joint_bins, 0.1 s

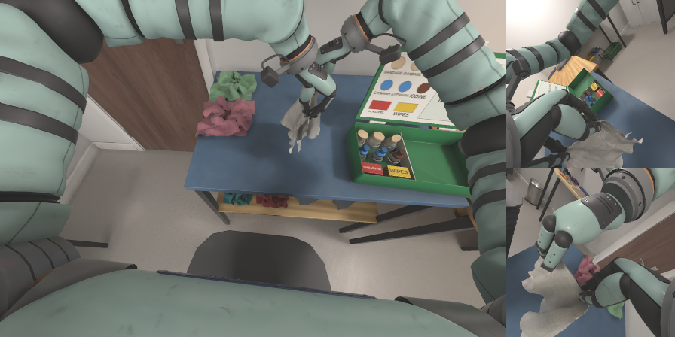R joints 75 47 -38 89 130 -101 -2, 520 -95 1052, 0 0 -100, 5 100 0, 0, tips 13 32 105, 18 43 106, 3 40 104. L joints 108 37 -81 93 132 -58 -5, 438 -91 1051, 0 0 -100, 5 100 0, 0, tips 12 -34 103, 18 -41 104, 2 -41 104. Torso joints 235. Base. Head 6 54. Camera 134 7 1340, 46 6 -89, 10 -99 -1

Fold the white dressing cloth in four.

126 131 129 128 130 127 126 0 128 128 128 128 128 128 128 128 128 128 124 128 124 127 128 129 0 128 128 128 128 128 128 128 128 128 128 128 128 128 128 128
